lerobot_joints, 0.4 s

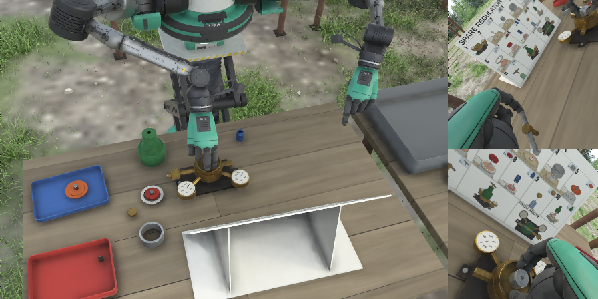R joints 127 40 -125 115 65 -63 91, 525 -124 91, -1 -1 -100, 99 -14 -1, 33, tips 15 23 125, 24 70 125, 6 71 125, -10 41 64, -22 40 57. L joints 74 78 -58 110 91 -63 -5, 504 288 142, -1 0 -100, -82 58 1, 43, tips 15 -8 125, 15 -85 125, 6 -45 63, -10 -43 56, -22 -42 51. Torso joints 227. Base. Camera 1217 -322 982, -61 21 -76, 28 96 4
{"right_j1.pos": 127.1, "right_j2.pos": 40.1, "right_j3.pos": -124.8, "right_j4.pos": 115.3, "right_j5.pos": 64.5, "right_j6.pos": -63.1, "right_j7.pos": 90.9, "right_grip.pos": 34, "right_thumb_x.pos": 15.2, "right_thumb_y.pos": 22.6, "right_thumb_z.pos": 124.5, "right_index_x.pos": 23.6, "right_index_y.pos": 69.9, "right_index_z.pos": 125.4, "right_middle_x.pos": 6.4, "right_middle_y.pos": 70.5, "right_middle_z.pos": 125.3, "right_ring_x.pos": -10.3, "right_ring_y.pos": 40.5, "right_ring_z.pos": 63.6, "right_little_x.pos": -21.8, "right_little_y.pos": 40.1, "right_little_z.pos": 56.8, "left_j1.pos": 74.1, "left_j2.pos": 77.9, "left_j3.pos": -57.9, "left_j4.pos": 110.3, "left_j5.pos": 91.4, "left_j6.pos": -63.1, "left_j7.pos": -4.7, "left_grip.pos": 44, "left_thumb_x.pos": 15.3, "left_thumb_y.pos": -7.6, "left_thumb_z.pos": 124.7, "left_index_x.pos": 14.9, "left_index_y.pos": -85.5, "left_index_z.pos": 125.3, "left_middle_x.pos": 6.1, "left_middle_y.pos": -44.8, "left_middle_z.pos": 62.9, "left_ring_x.pos": -10.4, "left_ring_y.pos": -43.4, "left_ring_z.pos": 55.7, "left_little_x.pos": -21.9, "left_little_y.pos": -41.6, "left_little_z.pos": 51.1, "t1.pos": 227.4, "forward.pos": 0.0, "left.pos": 0.0, "turn_left.pos": 0.0}

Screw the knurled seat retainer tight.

{"right_j1.pos": 127.6, "right_j2.pos": 49.6, "right_j3.pos": -127.2, "right_j4.pos": 112.0, "right_j5.pos": 82.2, "right_j6.pos": -37.9, "right_j7.pos": 33.8, "right_grip.pos": 34, "right_thumb_x.pos": 15.1, "right_thumb_y.pos": 22.6, "right_thumb_z.pos": 124.6, "right_index_x.pos": 23.6, "right_index_y.pos": 70.0, "right_index_z.pos": 125.3, "right_middle_x.pos": 6.4, "right_middle_y.pos": 70.7, "right_middle_z.pos": 125.3, "right_ring_x.pos": -10.3, "right_ring_y.pos": 40.2, "right_ring_z.pos": 65.4, "right_little_x.pos": -22.0, "right_little_y.pos": 40.4, "right_little_z.pos": 58.2, "left_j1.pos": 74.1, "left_j2.pos": 77.9, "left_j3.pos": -57.9, "left_j4.pos": 110.3, "left_j5.pos": 91.4, "left_j6.pos": -63.2, "left_j7.pos": -4.7, "left_grip.pos": 29, "left_thumb_x.pos": 16.0, "left_thumb_y.pos": -20.6, "left_thumb_z.pos": 124.4, "left_index_x.pos": 16.4, "left_index_y.pos": -73.0, "left_index_z.pos": 125.4, "left_middle_x.pos": 6.1, "left_middle_y.pos": -44.9, "left_middle_z.pos": 62.8, "left_ring_x.pos": -10.6, "left_ring_y.pos": -43.7, "left_ring_z.pos": 55.4, "left_little_x.pos": -21.2, "left_little_y.pos": -40.9, "left_little_z.pos": 51.3, "t1.pos": 227.5, "forward.pos": -0.2, "left.pos": 0.0, "turn_left.pos": 0.0}
